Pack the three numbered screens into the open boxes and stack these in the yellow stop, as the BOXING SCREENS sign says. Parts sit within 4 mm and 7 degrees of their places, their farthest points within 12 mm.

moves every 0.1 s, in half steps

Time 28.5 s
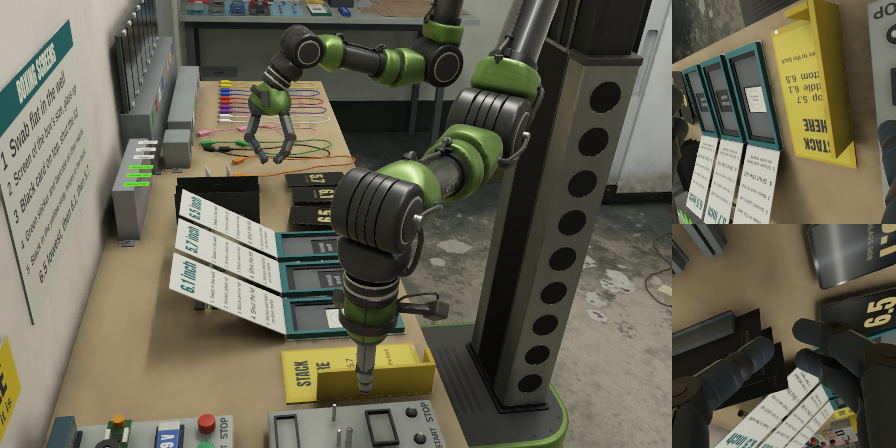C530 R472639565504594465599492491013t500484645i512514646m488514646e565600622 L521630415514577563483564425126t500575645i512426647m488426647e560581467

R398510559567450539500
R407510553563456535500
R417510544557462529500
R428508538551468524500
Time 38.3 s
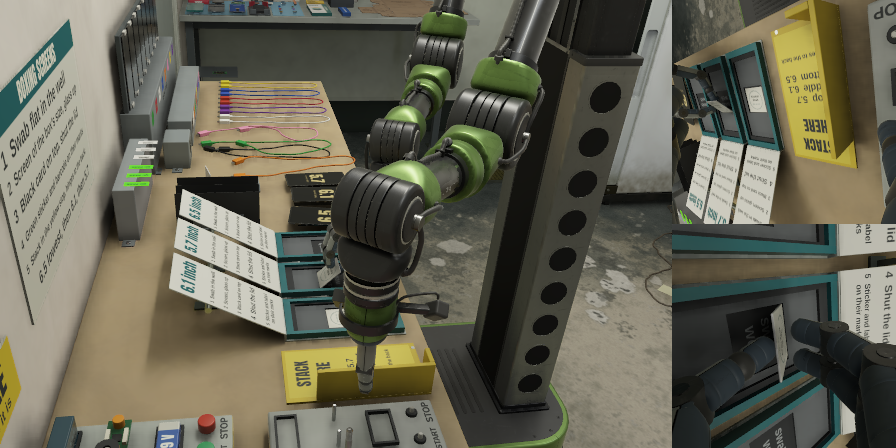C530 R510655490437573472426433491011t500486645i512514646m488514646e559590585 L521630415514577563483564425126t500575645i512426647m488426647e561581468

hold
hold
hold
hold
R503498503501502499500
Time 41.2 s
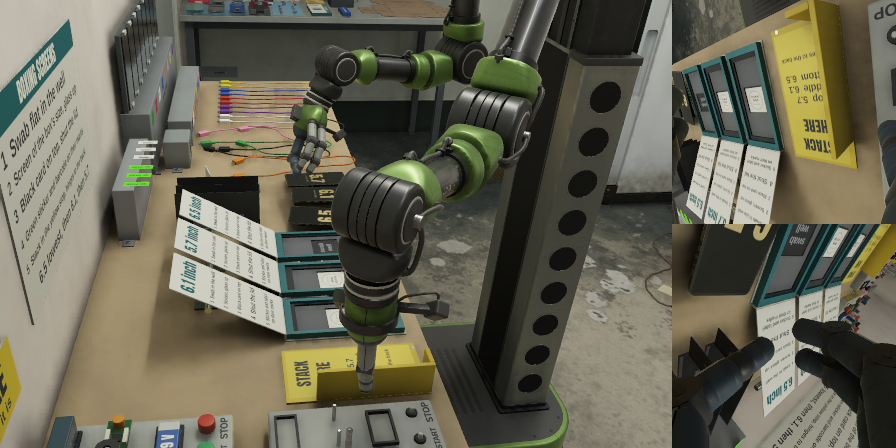C530 R489637551490557419560438449013t500485645i512514646m488515646e581601631 L521630415514577563483564425126t500575645i512426647m488426647e560581467

R417498568552430562500
R411500557556432561500
R405502549561436560500
R402504541564440557500
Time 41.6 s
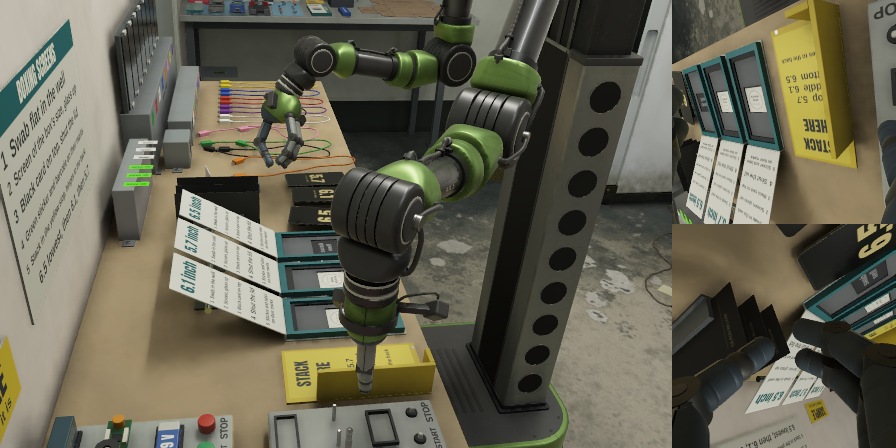C530 R475638560495577436591477466013t500485645i512514646m488515646e573601627 L521630415514577563483564425126t500575645i512426647m488426647e560581467

R400506537567442557500
R401506532568446553500
R405506531569450551500
R411506528569454546500
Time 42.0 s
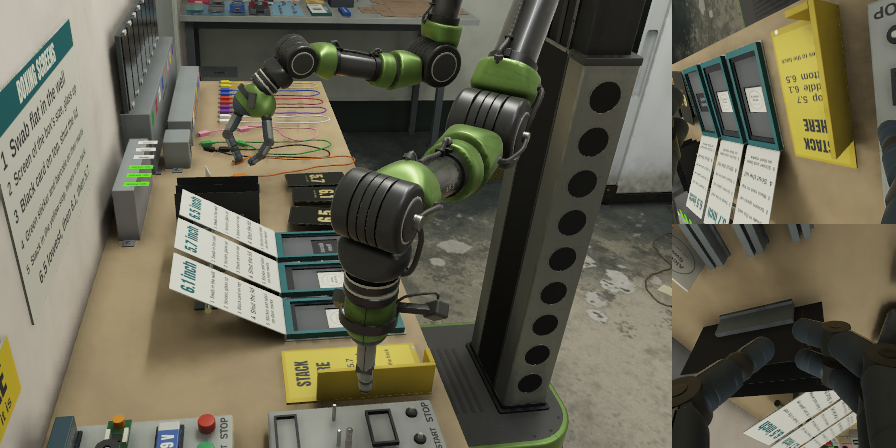C530 R461640565487591461599510490013t500485645i512514646m488515646e563600622 L521630415514577563483564425126t500575645i512426647m488426647e561581467

R417508527569460543500
R425508524564464539500
R433506521557470535500
R441504517551474530500
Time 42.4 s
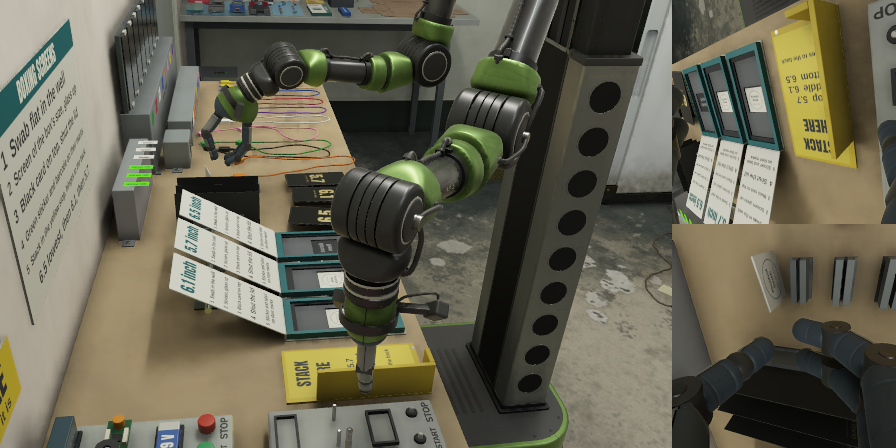C530 R447641569470595491593531518013t500485645i512514646m488515646e557599618 L521630415514577563483564425126t500575645i512426647m488426647e561581467

R451504515544478523500
R462502512534484519500
R475502510523490513500
R486500506513494509500
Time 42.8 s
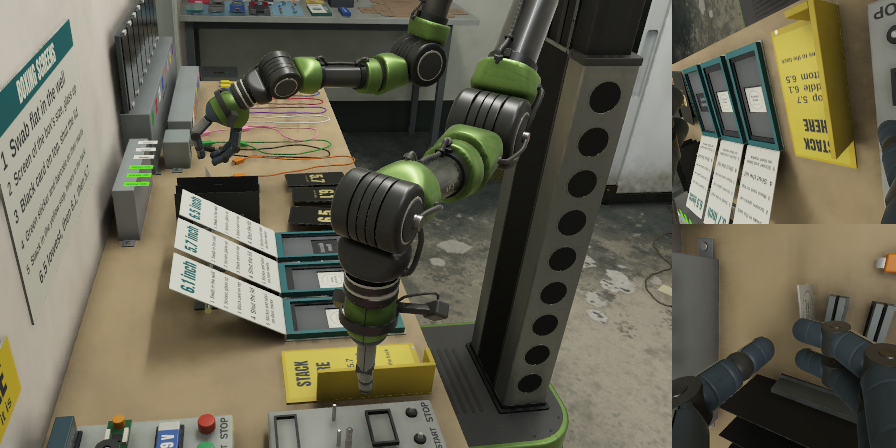C530 R440642571459591508586536535013t500485645i512514646m488515646e554598616 L521630415514577563483564425126t500575645i512426647m488426647e561581468

hold
hold
hold
hold
R502512507
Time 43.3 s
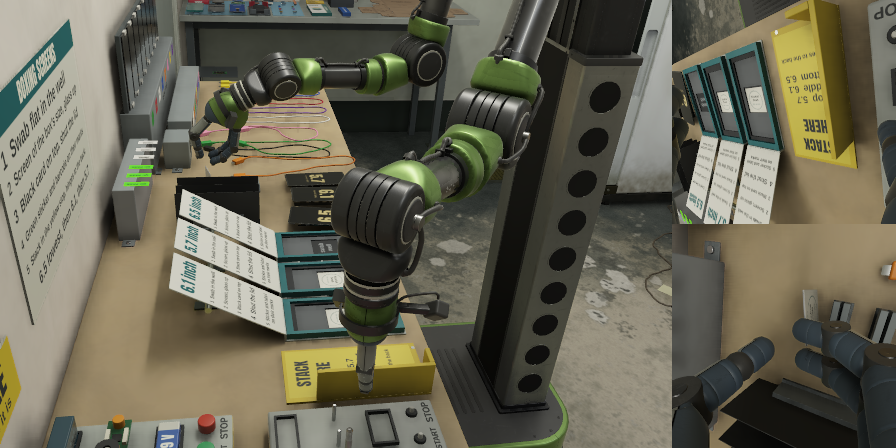C530 R439642571457590509585537537013t500485645i512514646m488515646e553598616 L521630415514577563483564425126t500575645i512426647m488426647e561581468

R501526511499502501500
R499542516
R500548518496504502500
R499546516
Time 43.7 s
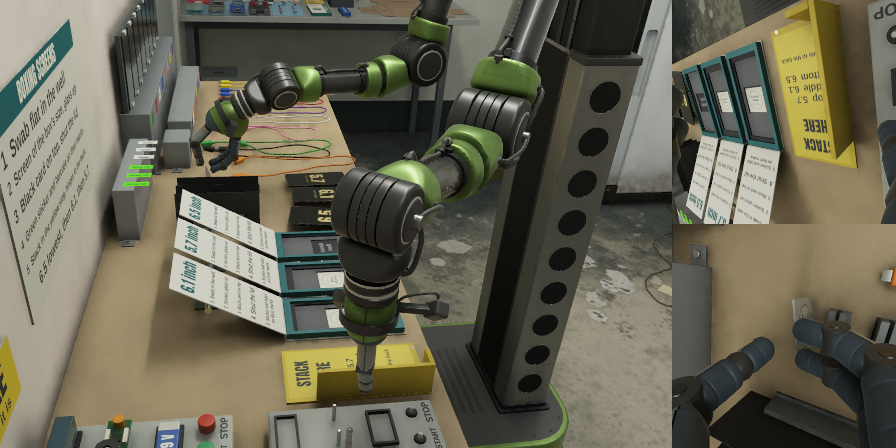C530 R439648573457590508586538535013t500485645i512514646m488515646e554598616 L521630415514577563483564425126t500575645i512426647m488426647e561581467

R499538513
R499528510500500500500
R499518507
hold
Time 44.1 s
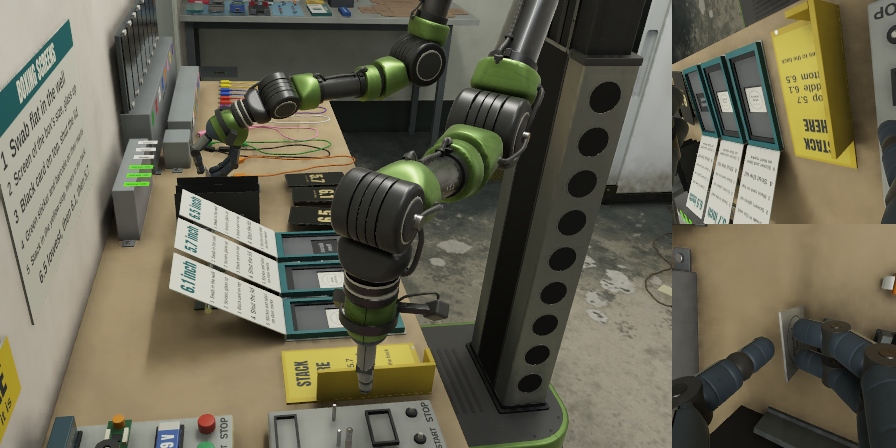C530 R438653574457590508586538535013t500485645i512514646m488515646e553598616 L521630415514577563483564425126t500575645i512426647m488426647e561581467

hold
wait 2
Rt500504500i500495500m500495500
hold
Rt500504500i500495500m500495500
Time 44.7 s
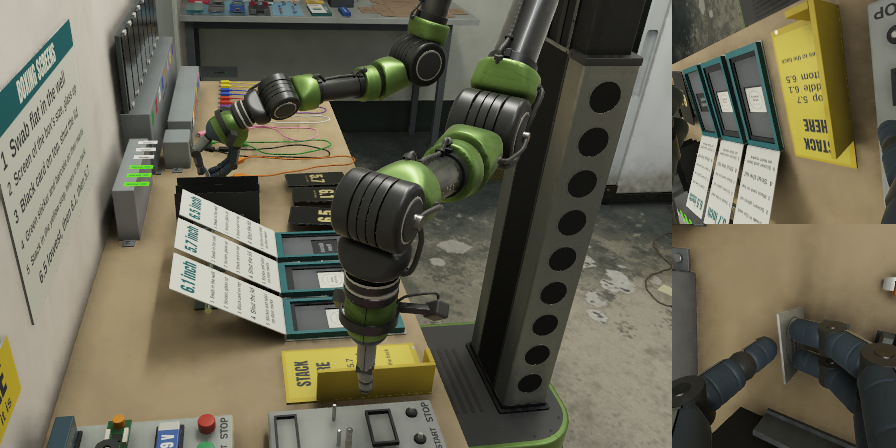C530 R438653574457590508586538535009t500487645i512512647m488512647e553598616 L521630415514577563483564425126t500575645i512426647m488426647e561581467

Rt500504500i500495500m500495500
Rt500504500i500495500m500495500
Rt500504500i500495500m500495500
Rt500501500i500499500m500499500
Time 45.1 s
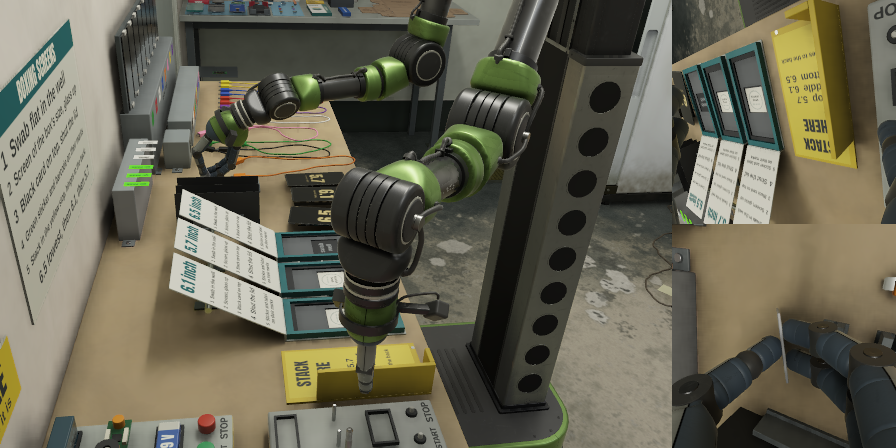C530 R438653574457590508586538535000t500491646i512507647m488507647e553598616 L521630415514577563483564425126t500575645i512426647m488426647e561581467

Rt500503498i500497498m500497498
Rt500507496i500495497m500495497
Rt500508496i500494497m500494497
hold
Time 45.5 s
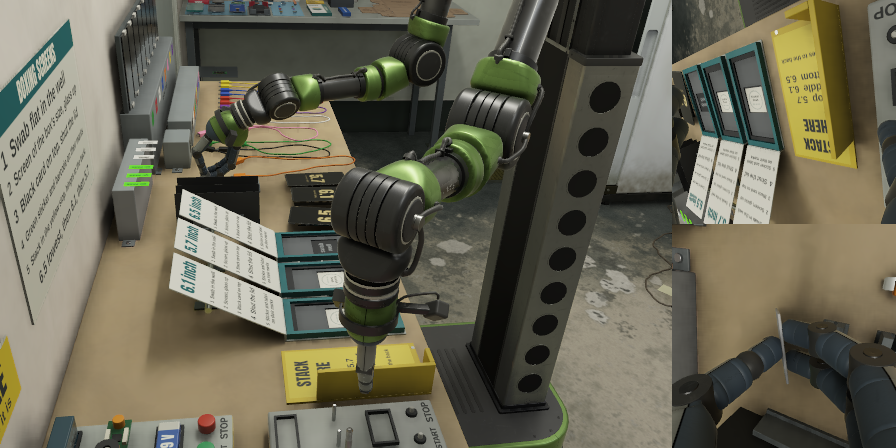C530 R438653574457590508586538535000t500492644i512506646m488506646e553598616 L521630415514577563483564425126t500575645i512426647m488426647e561581467

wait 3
R501492501
R503482503
R503468503
R503454503
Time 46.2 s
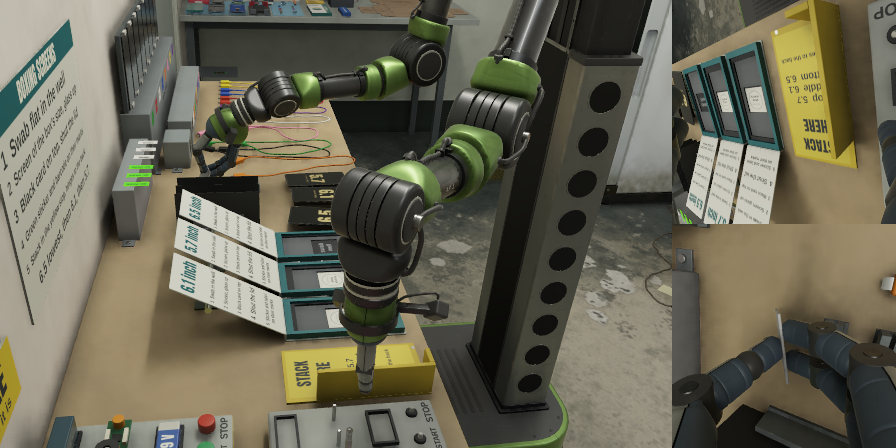C530 R438651575457590508586538535000t500492644i512506646m488506646e554598616 L521630415514577563483564425126t500575645i512426647m488426647e561581467

R503448503493502499500
R503446503483508492500
R507448504471512487500
R511452502462518482500
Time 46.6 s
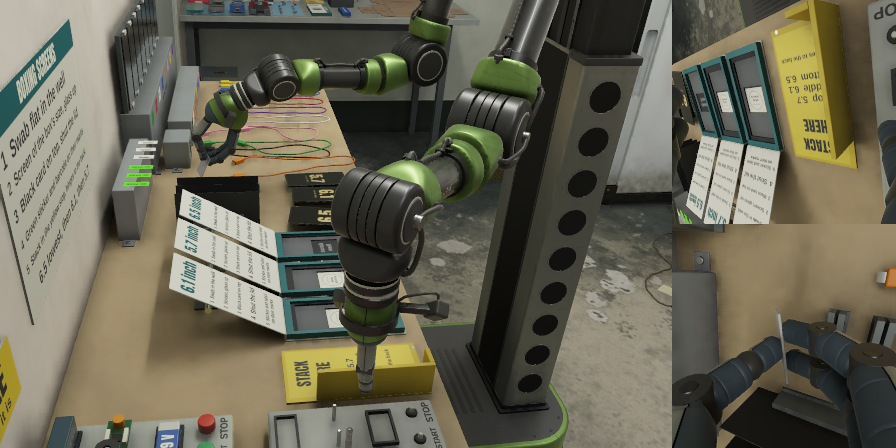C530 R439644574459591505587538531000t500492644i512506646m488506646e554598617 L521630415514577563483564425126t500575645i512426647m488426647e561581467

R521458500453522477500
R534466495446526473500
R548474489442532469500
R561484482436536467500
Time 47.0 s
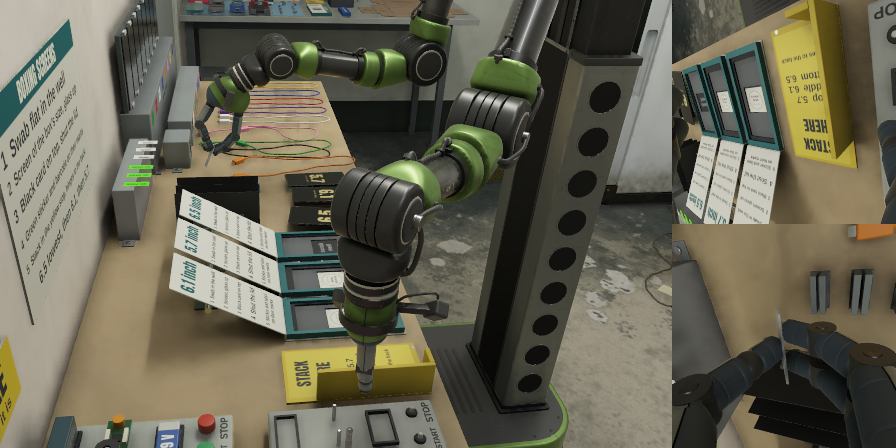C530 R442638574470594485594531511000t500492644i512506646m488506646e555599619 L521630415514577563483564425126t500575645i512426647m488426647e561581467

R571490478431542463500
R579494474430546459500
R585496471428550454500
R587498468429552453500
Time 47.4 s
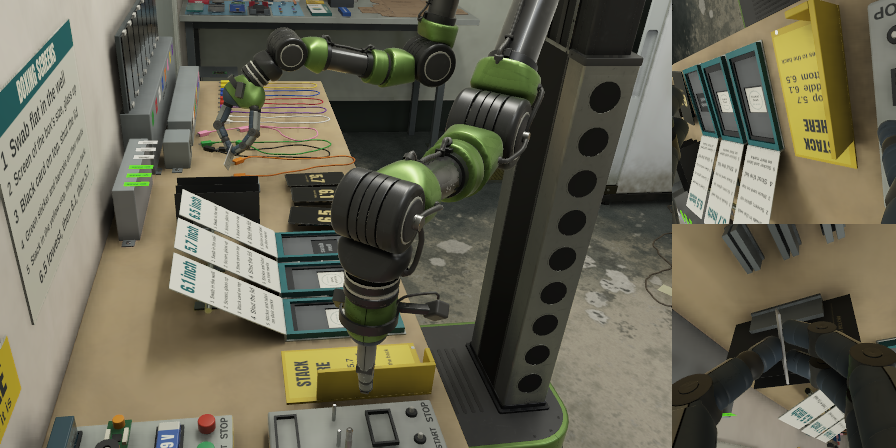C530 R455637569485587453597505477000t500492644i512506646m488506646e561600622 L521630415514577563483564425126t500575645i512426647m488426647e561581467

R590498468431556451500
R593498468433558448500
R594498466436562448500
R594498464440564447500
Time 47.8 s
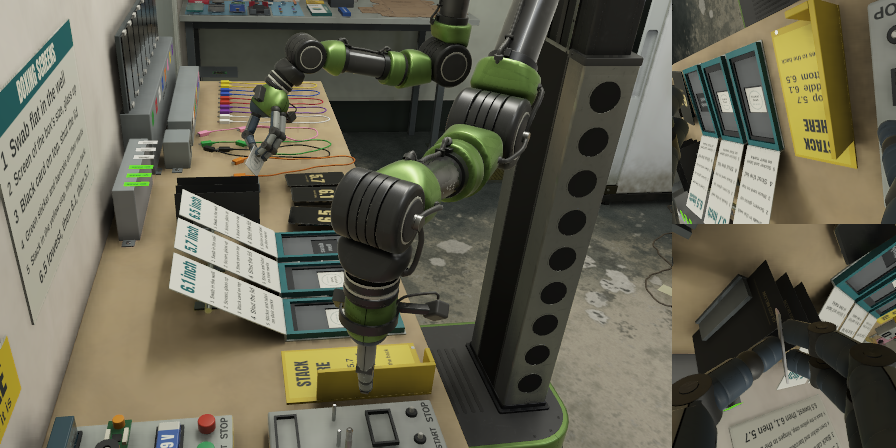C530 R470636563487568428582466454000t500492644i512506646m488506646e572601626 L521630415514577563483564425126t500575645i512426647m488426647e561581467

R591502458445568445500
R587504454447570445500
R582510447452572443500
R576514442457574443500
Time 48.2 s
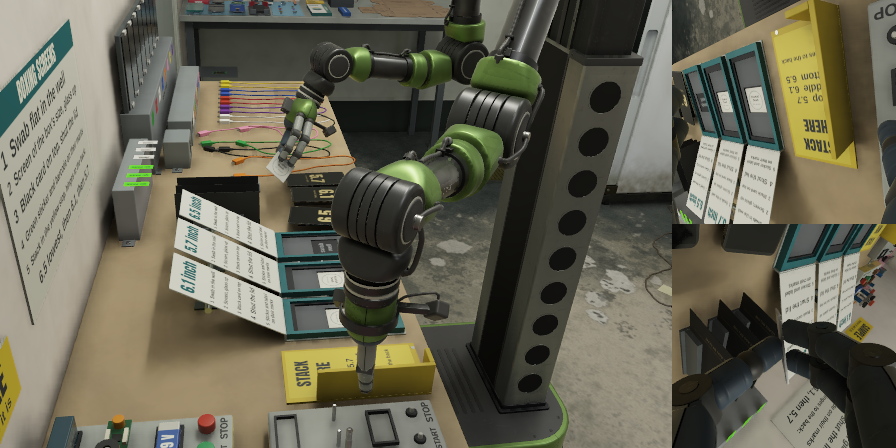C530 R484636555476551418546431444000t500492644i512506646m488506646e582600631 L521630415514577563483564425126t500575645i512426647m488426647e560581467

R568520432461576441500
R561524426466578442500
R555528418471580442500
R550530414477580445500
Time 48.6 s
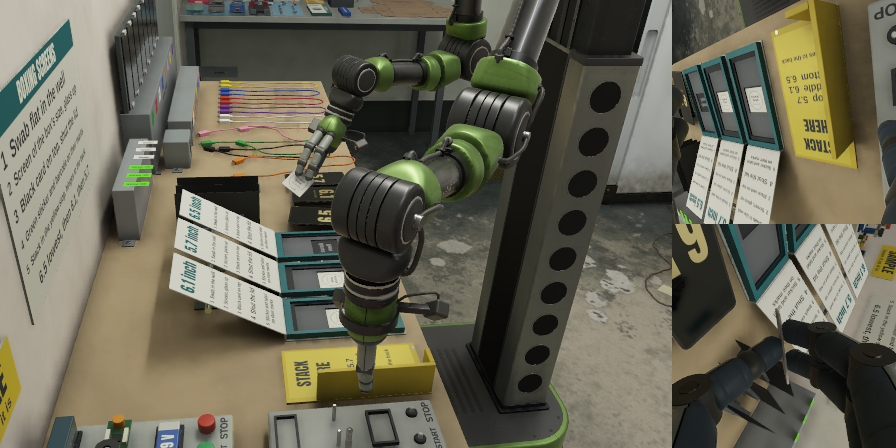C530 R493639545459546421504415448000t500492644i512506646m488506646e583600635 L521630415514577563483564425126t500575645i512426647m488426647e560581467

R546532412483580444500
R545532414489578447500
R542530417492576449500
R538528421496570453500
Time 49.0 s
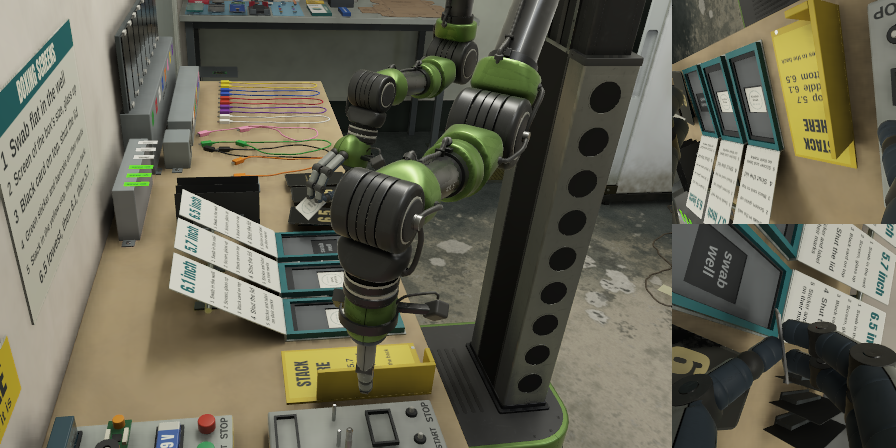C530 R501645530442556441454418467000t500492644i512506646m488506646e574601628 L521630415514577562483564425126t500575645i512426647m488426647e560581467

R534524432499562459500
R529520440502552464500
R524514455503542473500
R517510467503530481500
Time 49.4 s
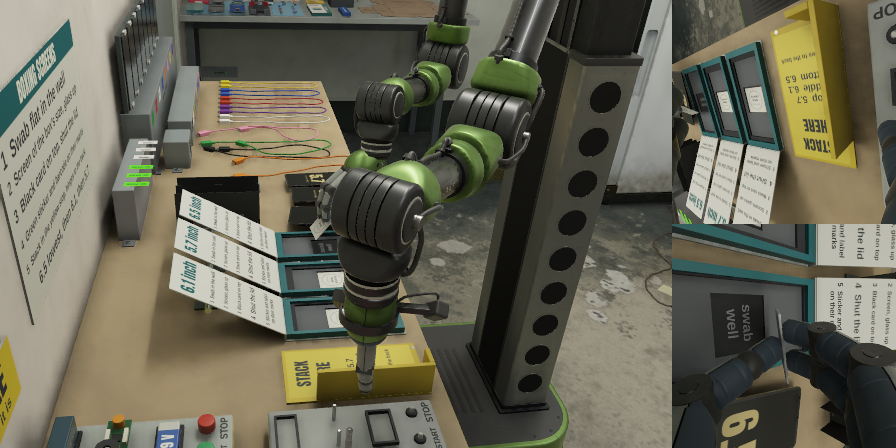C530 R506649520439569461430430485000t500492644i512506646m488506646e568600616 L521630415514577563483564425126t500575645i512426647m488426647e560581468

R512506481502518489500
R505502491
R504500498500504497500
R501498501
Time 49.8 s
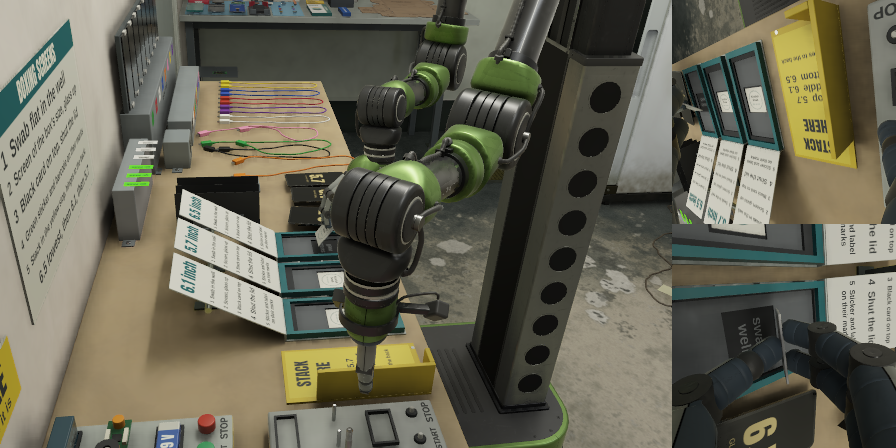C530 R507650518439572467426434490000t500492644i512506646m488506646e566600612 L521630415514577563483564425126t500575645i512426647m488426647e561581468

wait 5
R500498503
hold
hold
R499506501
R496512502500502500500
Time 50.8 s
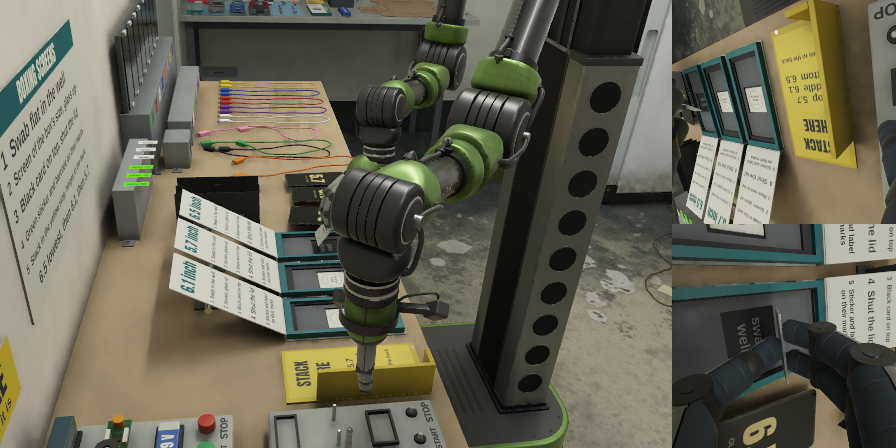C530 R507650518440572467426434491000t500492644i512506646m488506646e566599612 L521630415514577563483564425126t500575645i512426647m488426647e560581468

R494520500499504501500
R493524502500506503500
R494522500
R496518502
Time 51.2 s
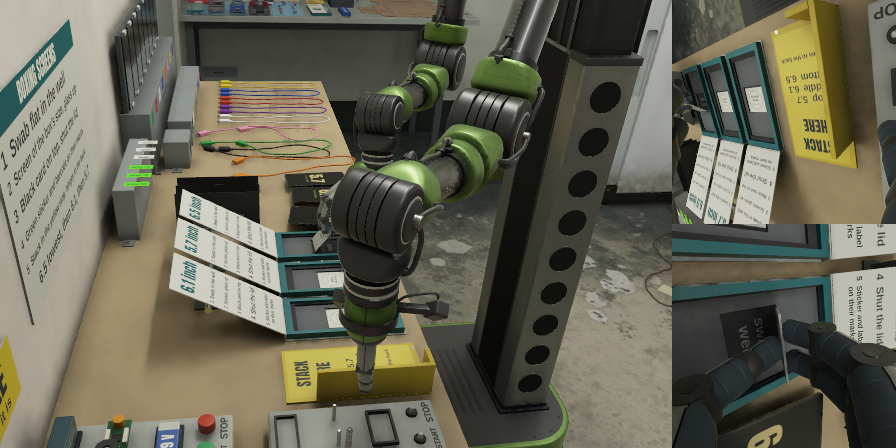C530 R506653518438572468426433492000t500492644i512506646m488506646e566599611 L521630415514577563483564425126t500575645i512426647m488426647e560581468

R499508501500502500500
R500504503
hold
hold
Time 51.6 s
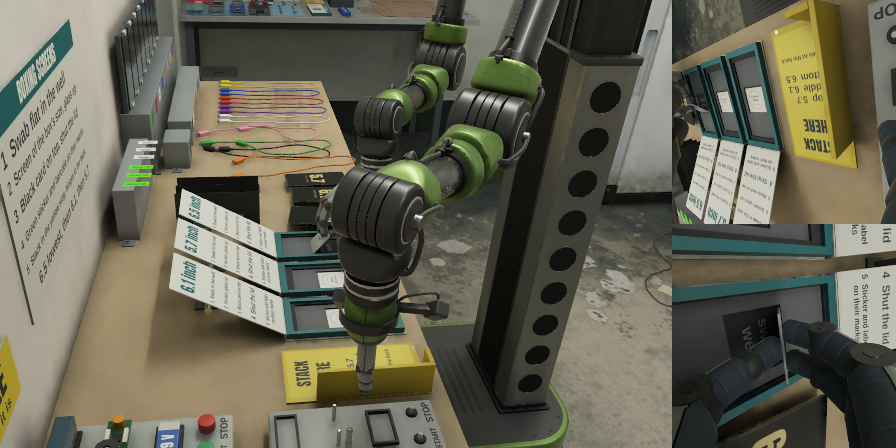C530 R505655517438572469426433493000t500492644i512506646m488506646e565599611 L521630415514577563483564425126t500575645i512426647m488426647e561581468

hold
hold
Rt500505498i500495498m500495498
Rt500502499i500498499m500498499
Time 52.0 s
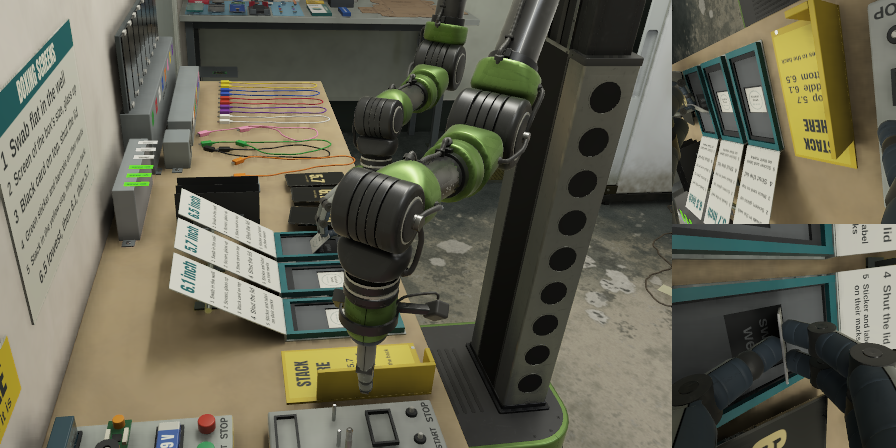C530 R505655517438572469426433493000t500492644i512506646m488507646e565599611 L521630415514577563483564425126t500575645i512426647m488426647e560581468

Rt500499500i500501500m500501500
Rt500498500i500502500m500502500
Rt500497500i500504500m500503500
Rt500496500i500505500m500504500
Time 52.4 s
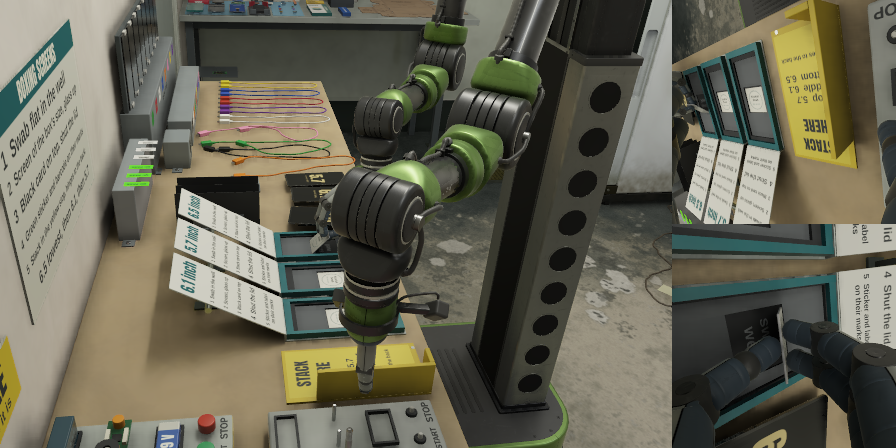C530 R505655517438572469426433493002t500489645i512508646m488509646e565599611 L521630415514577563483564425126t500575645i512426647m488426647e560581468

Rt500496500i500506500m500506500
hold
hold
hold
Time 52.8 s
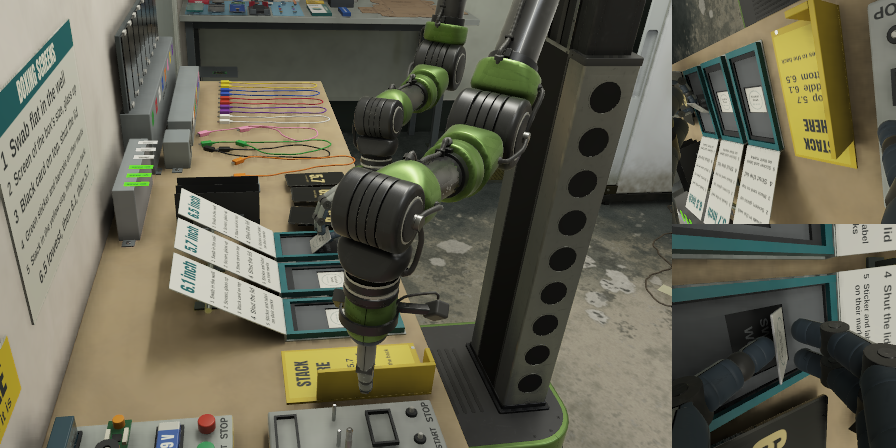C530 R505655517438572469426433493011t500485645i512513646m488514646e565599611 L521630415514577563483564425126t500575645i512426647m488426647e561581468

hold
R503498503499500499500t500499501
R506498503498500496500
R513496504501500490500
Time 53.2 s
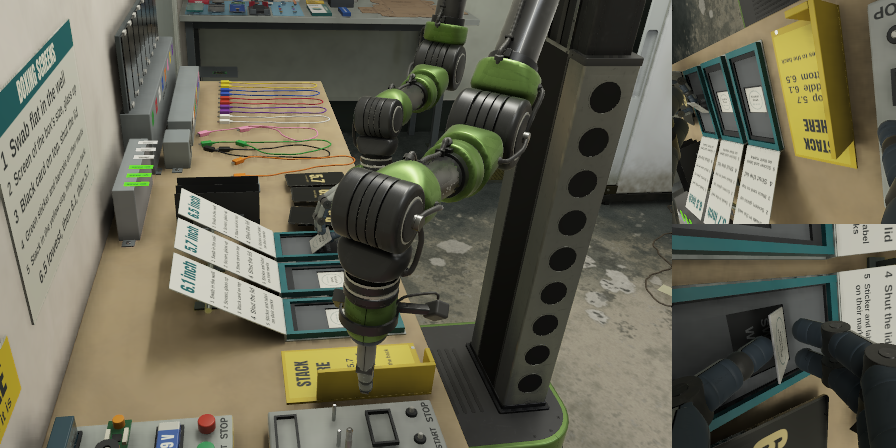C530 R506655518439573469425434493013t500484646i512514646m488514646e565599611 L521630415514577563483564425126t500575645i512426647m488426647e561581468

R517496505502500483500
R520492505503500479500
R523486504503500479500
R522468506503498479500
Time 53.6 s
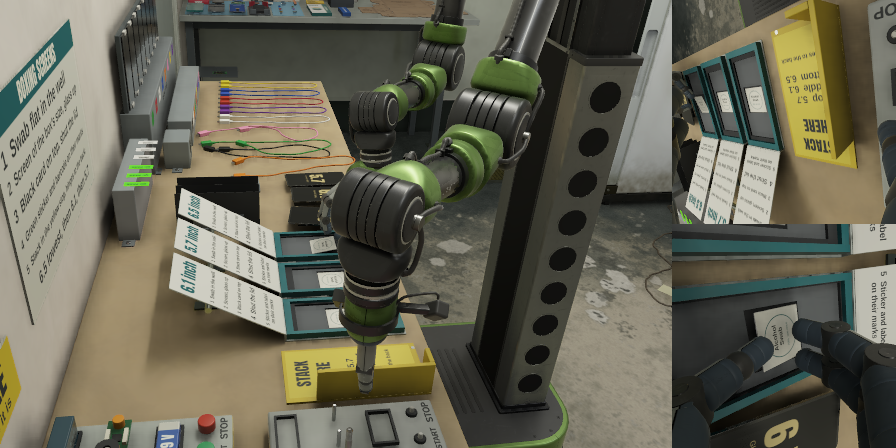C530 R509654518447579470419443492013t500484646i512514646m488514646e565599610 L521630415514577563483564425126t500575645i512426647m488426647e561581468

R517452508502494483500
R511450515498484493500
R505462521496472504500
R503478532492458517500
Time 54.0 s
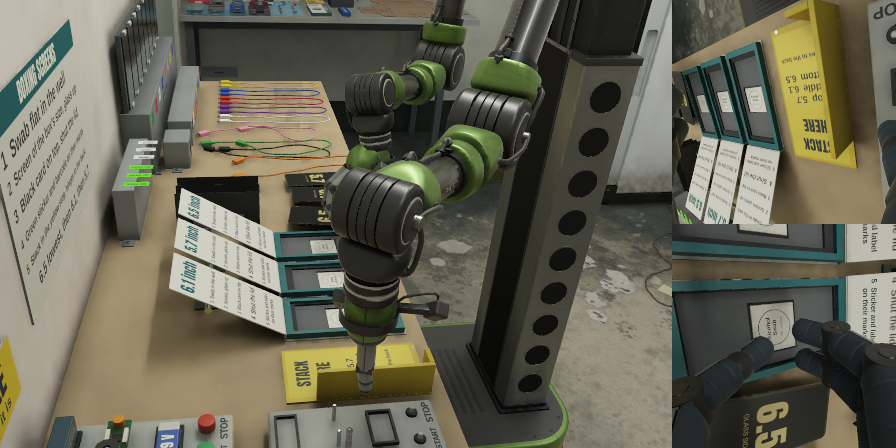C530 R510647520453581465418445484013t500484646i512514646m488514646e565599611 L521630415514577563483564425126t500575645i512426647m488426647e561581468

R499486540493446526500
R498490547492436533500
R497490551494426537500
R496492555495420541500
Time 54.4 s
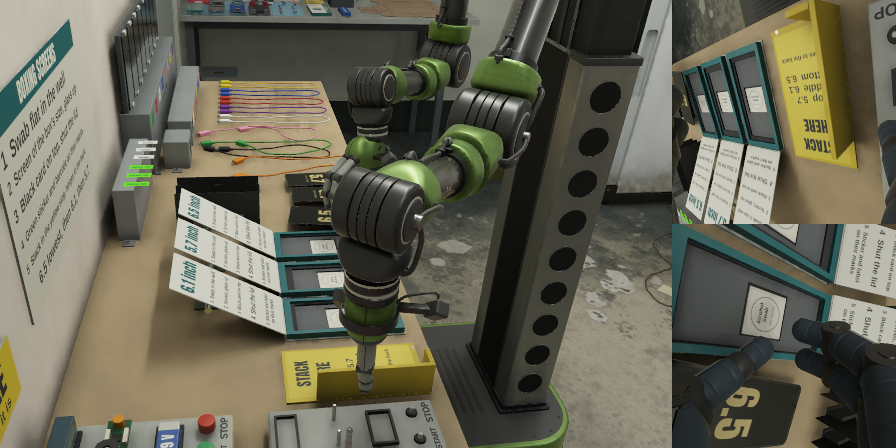C530 R510646526456571445438432461013t500484646i512514646m488514646e570601621 L521630415514577563483564425126t500575645i512426647m488426647e561581468

R496490558498414544500
R495490560503410545500
R495490560507408546500
R495490560512408546500
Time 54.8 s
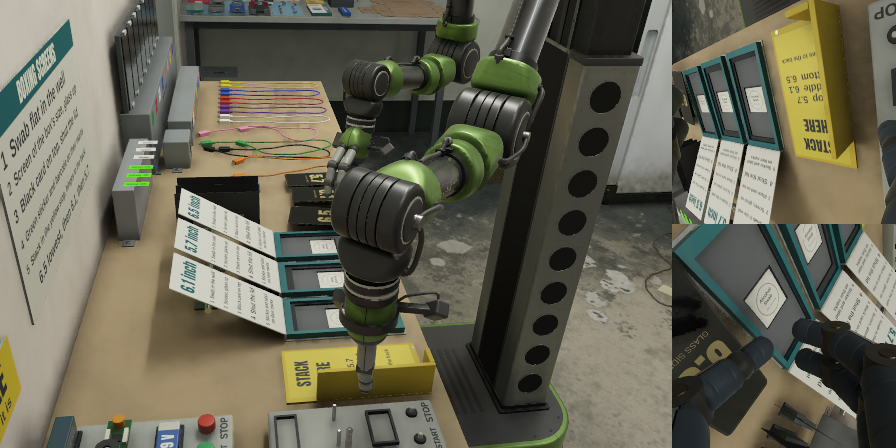C530 R509644535472562427481422441013t500484646i512514646m488514646e576601631 L521630415514577563483564425126t500575645i512426647m488426647e560581467

R493490558517408544500
R493494558522408544500
R492500557525408544500
R492506554531410544500
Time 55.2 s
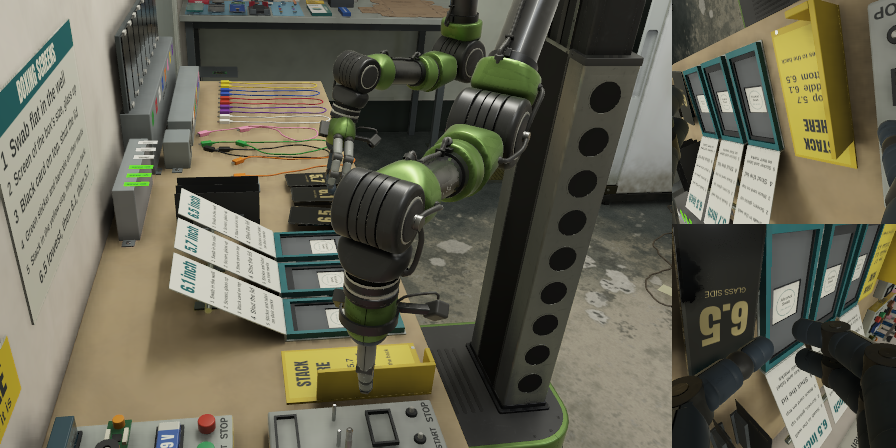C530 R508643543492565425525428435013t500484646i512514646m488514646e580600633 L521630415514577563483564425126t500575645i512426647m488426647e560581467

R490510553534410543500
R490512550538412542500
R490514550542414540500
R491514549545416537500
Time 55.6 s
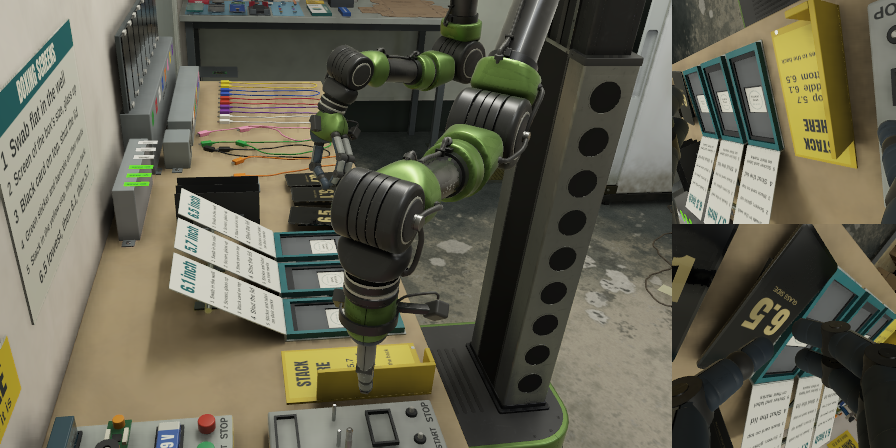C530 R506646552510580441574454450013t500484646i512514646m488514646e579601632 L521630415514577563483564425126t500575645i512426647m488426647e560581467

R493514547547418537500
R494512546549422536500
R494512543550426534500
R494510540548432530500
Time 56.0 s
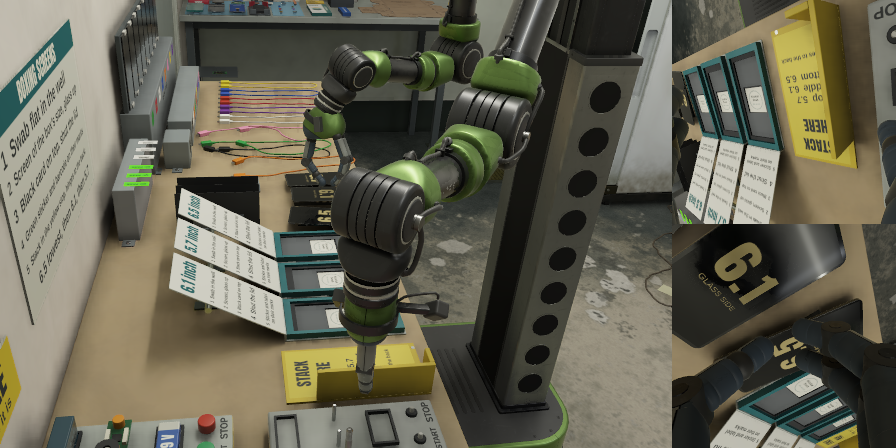C530 R505648558513593466594478475013t500484646i512514646m488514646e578601631 L521630415514577563483564425126t500575645i512426647m488426647e560581467

R495510536545440527500
R497508530539448522500
R499508526535458518500
R500506518526470513500
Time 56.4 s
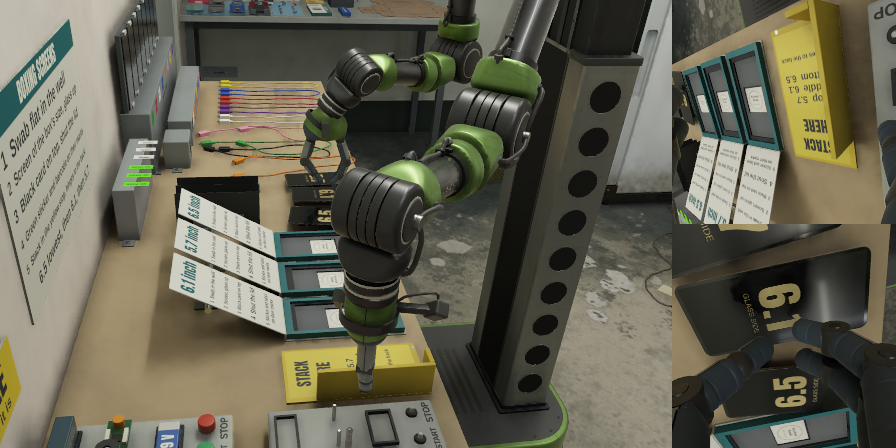C530 R504650564505600494600495504013t500484646i512514646m488514646e578601631 L521630415514577563483564425126t500575645i512426647m488426647e560581467

R501504514519480509500
hold
hold
R502500504501498501500
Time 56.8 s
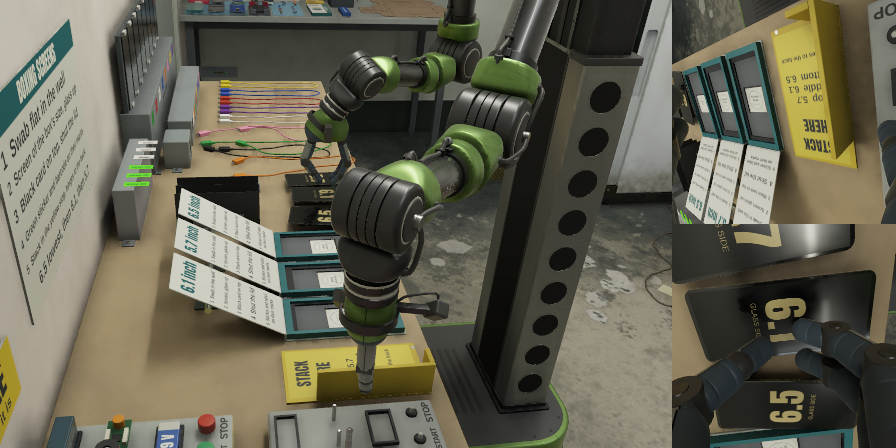C530 R503650566502600500599498510013t500484646i512514646m488514646e577601632 L521630415514577563483564425126t500575645i512426647m488426647e560581467

hold
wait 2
R501498501t500496502i500505502m500505502
Rt500473505i500527505m500527505
Rt500445499i500558499m500553500
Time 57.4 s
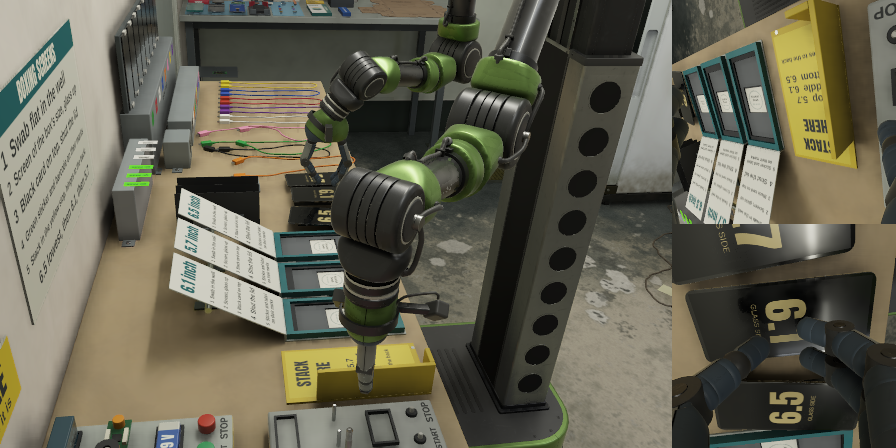C530 R503650566502600501599498511029t500476649i512522649m488523649e578601632 L521630415514577563483564425126t500575645i512426647m488426647e560581467

Rt500433487i500574484m500569487
Rt500442478m500555483
Rt500464480i500535481m500538480
Ri500516489m500519487
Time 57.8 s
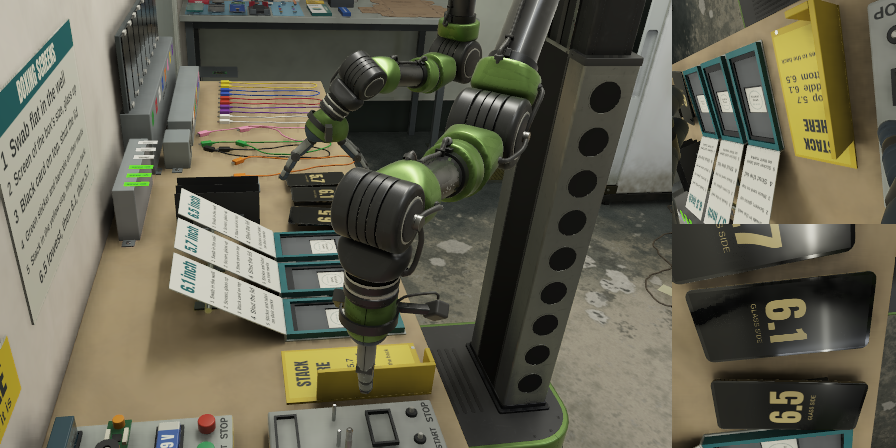C530 R503650566502600501599498511126t500408635i512591637m488589639e578601632 L521630415514577563483564425126t500575645i512426647m488426647e560581467

hold
hold
R501512499t500509506i500491505m500491505
R503526494t500501501i500499500m500499500
